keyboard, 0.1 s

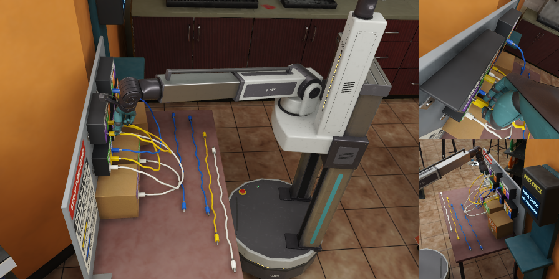R -297 961 1100, -23 90 -36, -12 34 93, 9, tips 15 37 121, 24 62 123, 6 60 123, -8 29 64, -17 31 56. Base. Camera 2095, 4 66 75, 100 -6 0

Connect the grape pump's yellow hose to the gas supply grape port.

> a4 s1 e1 j1 x9 thumb 1 9 -7 index 0 -5 -2 middle 0 -5 -3
